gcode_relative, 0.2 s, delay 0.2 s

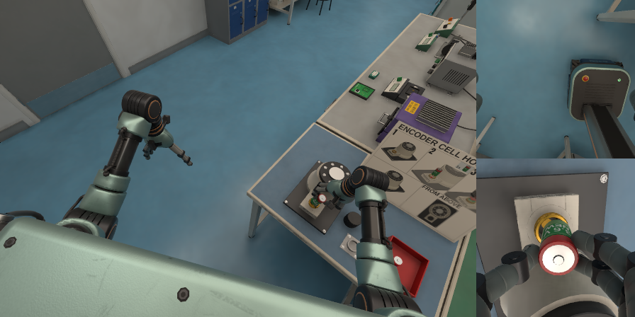R 507 -216 913, 12 23 -96, 45 85 27, 24, tips 0 -21 145, 12 21 146, -12 21 146. L 459 345 1060, 0 0 -100, 0 -100 0, 126, tips 0 75 145, 12 -74 147, -12 -74 147. Base. Camera 122 17 1664, 54 13 -83, 24 -97 0

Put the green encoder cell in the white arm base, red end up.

T1 G91 G1 X-0.4 Y-0.6 Z-4.0 A0.0 B0.0 C0.0 S8.9
